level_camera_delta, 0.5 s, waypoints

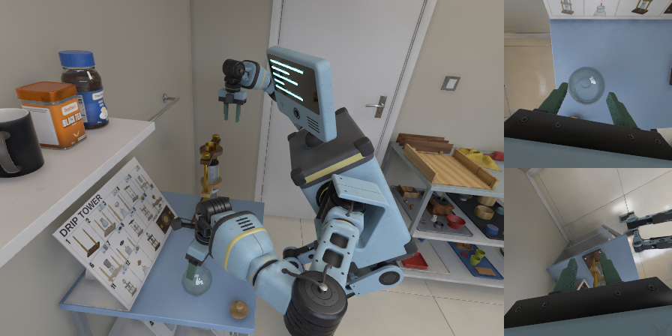R -60 402 1176, 0 100 1, 95 0 -30, 41. L -108 632 560, -22 97 8, 33 0 94, 72. Base. Camera 754, 4 48 88, 100 -7 0

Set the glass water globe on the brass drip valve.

R500500500500500500500 L498509500500500500499 B500500500
